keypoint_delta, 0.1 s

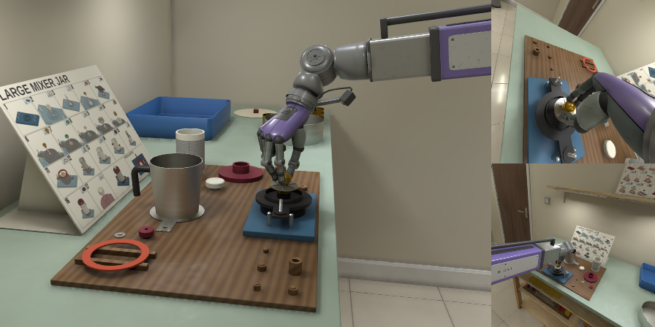R 82 306 922, 2 100 -1, -74 1 -67, 18, tips 13 30 121, 25 64 123, 6 63 122, -8 29 71, -16 30 62. Base. Camera 406, 1 30 95, 100 -2 0

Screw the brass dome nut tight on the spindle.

R502500500491500480502499519t504516494i497489498m500493498r500499496l500500497 B500500500
